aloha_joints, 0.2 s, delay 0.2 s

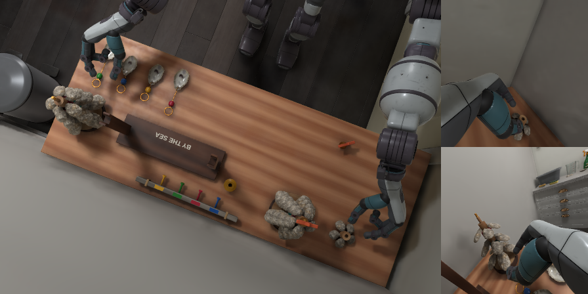R joints -1 28 0 127 -19 -64 119, 579 -399 114, 78 17 -60, 21 -98 0, 20, tips 21 30 153, 22 87 154, 9 54 92. L joints 16 22 4 106 -3 -52 93, 718 421 76, 71 -31 -64, -39 -92 1, 21, tips 21 -29 153, 22 -86 155, 8 -54 93. Torso joints 525. Base. Camera 730 10 1166, -7 -3 -100, -36 93 0
[0.276, 0.377, 0.075, 1.854, -0.048, -0.911, 1.618, 0.18, 0.021, -0.029, 0.153, 0.022, -0.086, 0.155, 0.008, -0.054, 0.093, -0.014, 0.497, -0.004, 2.212, -0.326, -1.122, 2.072, 0.17, 0.021, 0.030, 0.153, 0.022, 0.087, 0.154, 0.009, 0.054, 0.092, 0.525, 0.000, 0.000, 0.000]

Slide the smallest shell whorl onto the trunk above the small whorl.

[0.294, 0.369, 0.054, 1.825, -0.089, -0.913, 1.627, 0.18, 0.022, -0.029, 0.153, 0.022, -0.087, 0.155, 0.008, -0.054, 0.093, -0.013, 0.497, -0.004, 2.212, -0.325, -1.122, 2.072, 0.17, 0.021, 0.030, 0.153, 0.022, 0.087, 0.154, 0.008, 0.055, 0.092, 0.524, 0.000, 0.000, 0.000]
